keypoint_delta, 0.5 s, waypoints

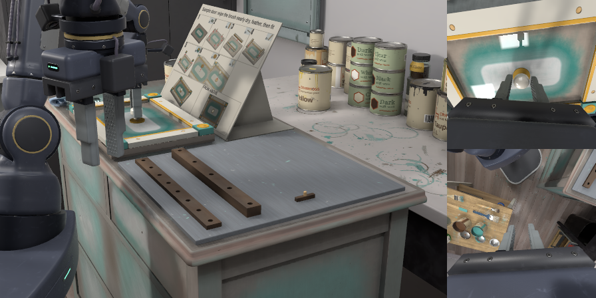R -141 243 658, -1 100 0, 62 0 78, 26. L -220 429 1445, 0 100 -1, 27 -1 -96, 37. Base. Camera 480, 0 35 94, 100 1 0

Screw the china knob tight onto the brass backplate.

R500500500500500500500500500 L500500499490500537511499466 B500500500
